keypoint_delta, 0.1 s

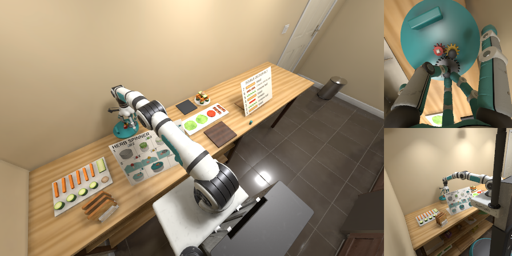R -448 757 652, -6 100 -5, 62 8 78, 11, tips 0 -15 146, 96 -32 142, 7 10 146, -8 11 146, -100 -32 140. Base. Camera 1740, 0 79 62, 100 0 0

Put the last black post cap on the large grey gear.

R500500500503500504497499497t500499500i500500500m501500500r500501500l499500500 B500500500
